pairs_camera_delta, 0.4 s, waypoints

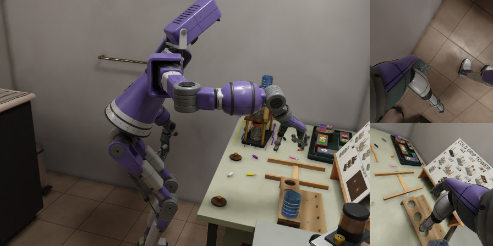R 382 85 1242, -5 93 37, 96 -6 28, 90, tips 15 -6 125, 24 99 125, 7 99 126, -10 40 66. L -170 226 2207, -54 76 -37, -25 -56 -79, 96, tips 15 12 123, 21 -106 124, 4 -106 125, -13 -107 122. Base. Camera 1512, 5 -93 -37

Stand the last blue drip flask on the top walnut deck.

R: position x=-15 y=+101 z=-118 rotation rx=-0.9 ry=+10.3 rz=+4.1 grip=-1 thumb thumb_x=+0 thumb_y=+0 thumb_z=+0 index index_x=+0 index_y=-1 index_z=+0 middle middle_x=+0 middle_y=+0 middle_z=+0 ring ring_x=-1 ring_y=+0 ring_z=+0 | L: position x=+0 y=+0 z=+0 | base forward=+0 left=+0 turn_left=+0.0
